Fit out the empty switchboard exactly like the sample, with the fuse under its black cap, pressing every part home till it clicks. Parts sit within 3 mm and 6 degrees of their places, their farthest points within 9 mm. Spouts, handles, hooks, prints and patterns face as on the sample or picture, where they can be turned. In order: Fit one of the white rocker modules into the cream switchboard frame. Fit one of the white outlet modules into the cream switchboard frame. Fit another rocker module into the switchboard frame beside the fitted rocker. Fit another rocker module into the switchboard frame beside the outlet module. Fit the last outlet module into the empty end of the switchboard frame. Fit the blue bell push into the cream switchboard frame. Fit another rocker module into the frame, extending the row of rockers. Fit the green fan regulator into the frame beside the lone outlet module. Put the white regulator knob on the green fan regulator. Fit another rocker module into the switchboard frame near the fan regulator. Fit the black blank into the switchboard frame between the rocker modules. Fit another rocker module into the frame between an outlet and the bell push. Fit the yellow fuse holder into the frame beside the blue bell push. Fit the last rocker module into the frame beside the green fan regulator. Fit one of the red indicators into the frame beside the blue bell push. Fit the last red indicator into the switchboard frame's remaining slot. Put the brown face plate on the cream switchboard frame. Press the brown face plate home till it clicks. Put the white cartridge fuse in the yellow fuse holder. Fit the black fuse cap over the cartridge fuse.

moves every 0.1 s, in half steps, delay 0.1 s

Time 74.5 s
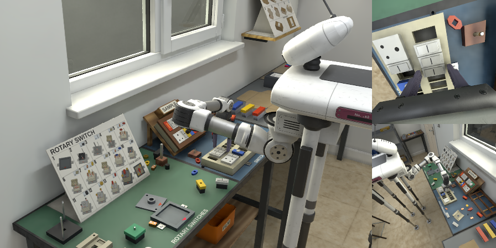C524 R547725680500600501418500557063e501647603

R475438459498488501500
R460446433500480500500
R449464414500474500500e486478392
R444482407500472500500e490490387
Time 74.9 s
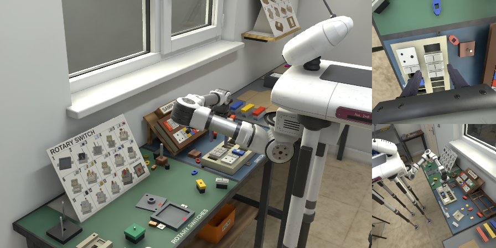C524 R542713672500600501413499550063e500640592

R443496406500472500500
R442500407500472500500
R442502407497472499500
R442500404497470499500
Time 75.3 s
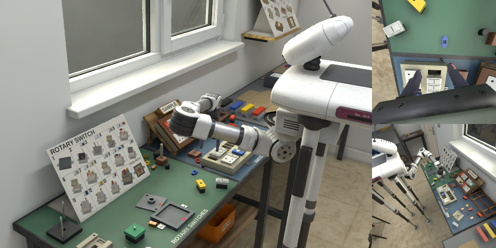C524 R529711650500600502404499528063e499638567

R442500404500470500500
R442500404500472500500
R443502406498472501500
R443502406498472501500
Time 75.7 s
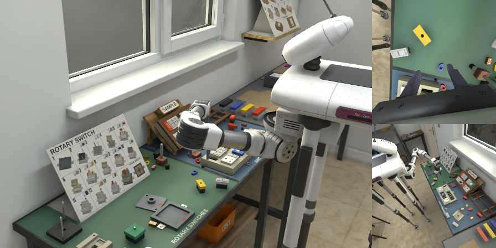C524 R516711630500600502400500507063e505638542

R442500404500472500500
R442500404499470498500
R442500404497470499500
R442500407498472501500
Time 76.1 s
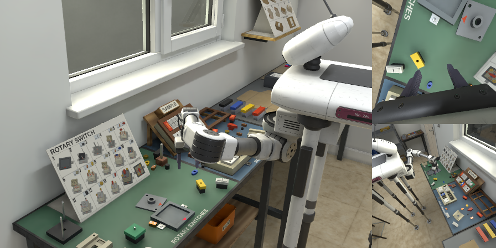C524 R505711612500600501401500489063e516638522

R442500407500472500500
R443500406500472500500
R442500404500472500500
R443500406498470501500
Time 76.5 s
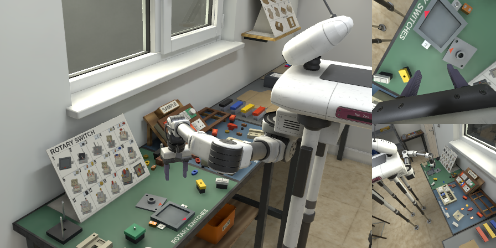C524 R491711590500600501406500466063e529639509

R443500406498470501500
R442500404498472501500
R442500404500472500500
R442500407500472500500
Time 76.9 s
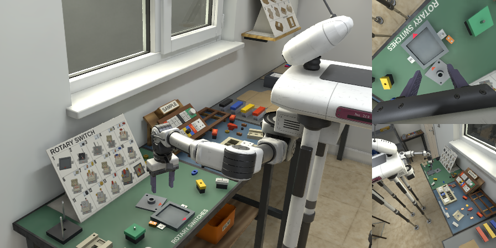C524 R479711570500600501415500447063e538640502

R442500407500472500500
R443502406498472501500
R448506413498472501500
R453514421500474500500
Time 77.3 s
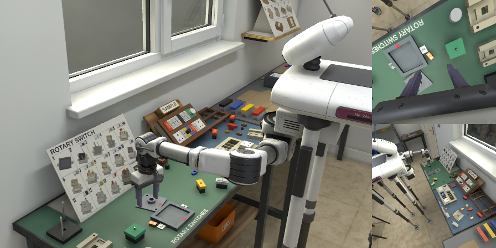C524 R466711550500600501428500430063e541642499

R461522435500480500500
R470526450498486501500
R479536468498490501500
R486542480500494500500
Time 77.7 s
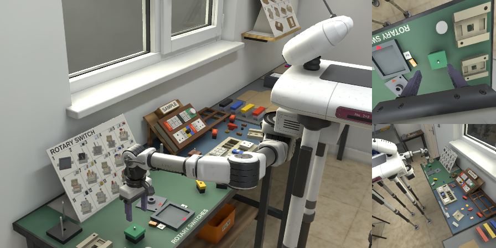C524 R459716537500600500439500421063e541645499

R492538491e496526498
R498526497e496522498
R501514502
hold
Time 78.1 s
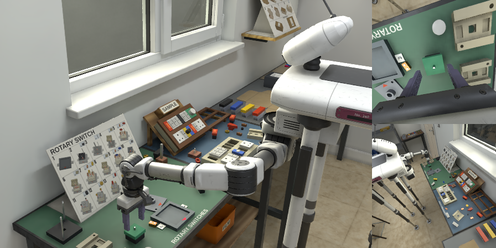C524 R457723536500600501440501420063e539650498

R500502500
hold
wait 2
R500508500
R500518500
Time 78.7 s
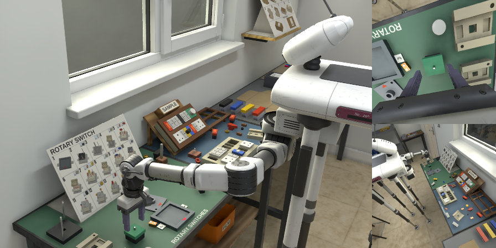C524 R457724536500600501440500420063e539650498

R501526502
R501530502
R500528500
R499520498
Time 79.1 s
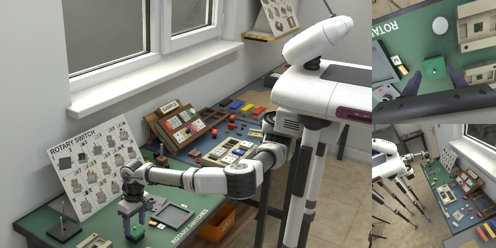C524 R457729536500600501440501420063e539653498

R500512500
hold
hold
R502498499500498500460
R502498499500498500460
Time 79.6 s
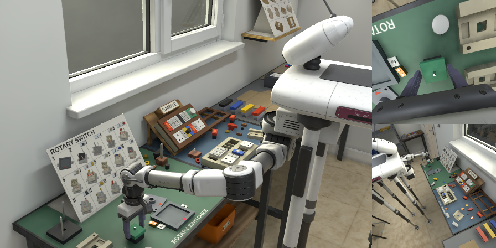C524 R457731536500600501440500420063e539654498

R500500500500500500460
hold
R500500500500500500490
R500500500500500500490
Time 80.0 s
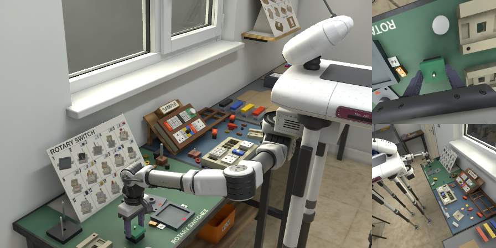C524 R458731536500600501440500420054e539654498

R500500500500500500490
R500490500
R500478500
R500454500
R502432503500502500500
R509414515500504500500
